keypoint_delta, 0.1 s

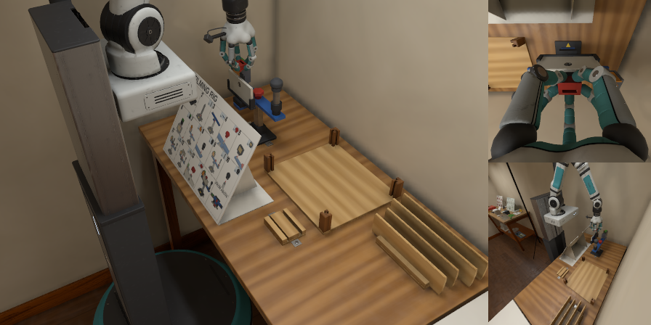R -38 725 1364, 3 100 4, 42 -5 91, 29, tips 0 -21 145, 20 -7 145, 14 21 147, -12 16 145, -24 -7 147. Base. Camera 1024, -2 64 77, 100 4 0

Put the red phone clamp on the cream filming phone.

R505512503499498504487502478t499510495i487510492m486481487r508490494l523508487 B500500500
